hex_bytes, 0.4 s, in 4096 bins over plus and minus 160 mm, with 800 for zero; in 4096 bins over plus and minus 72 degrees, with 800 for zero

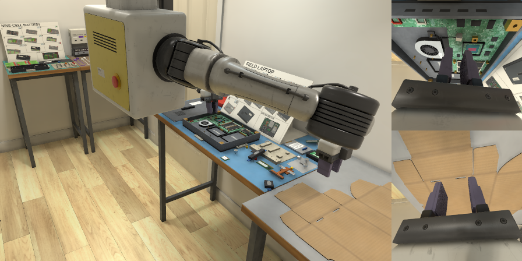R 423 499 787, 0 100 0, 81 0 58, 38. L 98 552 1363, 9 96 -25, 93 0 37, 17. Base. Camera 624, 1 44 90, 100 -3 0

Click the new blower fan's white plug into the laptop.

80080080080080080097D8127F88667FC8007F3D1F800800800
